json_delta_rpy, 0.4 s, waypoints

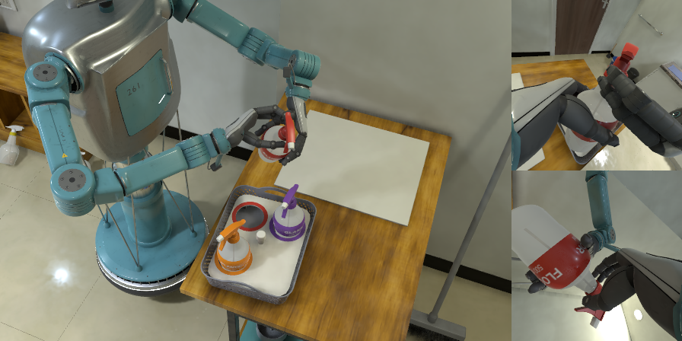R 589 -21 1188, 94 32 -10, -25 87 43, 40, tips 14 18 124, 22 73 126, 4 73 125. L 559 -14 1116, -40 -79 -47, -89 19 42, 79, tips 18 0 126, 20 -99 126, 4 -89 127. Base. Camera 1012 -842 2151, -33 55 -77, 85 52 0

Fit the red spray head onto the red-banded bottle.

{"right": {"position": {"x": -6.2, "y": -1.4, "z": 2.0}, "rotation": {"roll": 0.4, "pitch": -0.7, "yaw": -0.8}, "grip": 0.43, "thumb": {"thumb_x": 0.7, "thumb_y": 0.5, "thumb_z": 0.0}, "index": {"index_x": 0.0, "index_y": 2.5, "index_z": -0.1}, "middle": {"middle_x": 0.0, "middle_y": 1.9, "middle_z": 0.0}}, "left": {"position": {"x": -1.0, "y": 1.7, "z": 0.0}, "rotation": {"roll": 0.1, "pitch": -0.6, "yaw": -0.5}, "grip": 0.68, "thumb": {"thumb_x": -2.1, "thumb_y": -19.7, "thumb_z": 2.0}, "index": {"index_x": -0.1, "index_y": 11.5, "index_z": 2.4}, "middle": {"middle_x": 0.5, "middle_y": 8.5, "middle_z": -0.5}}, "base": {"forward": 0.6, "left": 0.4, "turn_left": 0.0}}
